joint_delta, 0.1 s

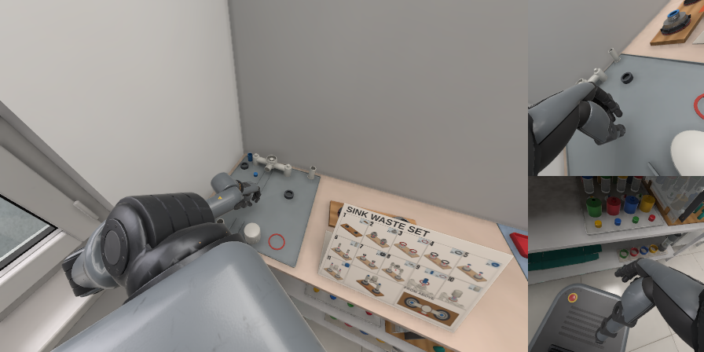R joints -15 13 -32 53 -148 16 -162, 190 -65 586, -37 37 -85, 90 -9 -43, 96, tips 17 -13 122, 29 106 123, 6 107 125, -18 107 121. L joints -43 33 12 122 30 -45 14, 331 475 923, 3 -2 -100, -97 -24 -2, 14, tips 17 -32 123, 25 -62 124, 6 -62 124, -13 -40 66. Torso joints 815. Base. Head 54 46. Camera 97 66 1571, 41 56 -72, 81 -59 0

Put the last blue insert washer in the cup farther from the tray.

R498500502504497502501500t500500500i500500500m500500500r500500500 L441439538514468512524499t500500500i500500500m500501500r500500500 T499 B500500500 E499500
